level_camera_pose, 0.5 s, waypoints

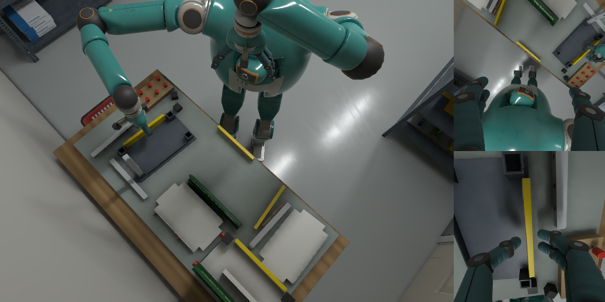R -292 1029 460, -2 100 3, -66 -4 75, 26, tips 0 -22 145, 12 21 147, -12 22 147. L 52 673 470, 0 100 0, -99 0 16, 126, tips 0 75 145, 12 -74 147, -12 -74 147. Base. Camera 1092, 1 94 34, 100 -1 0
R427757365498600503434496575026t500500500i500500500m500500500 L513668368500600500401500516126t500500500i500500500m500500500 B500500500

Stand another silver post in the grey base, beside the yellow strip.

R423751364498600504479496598027
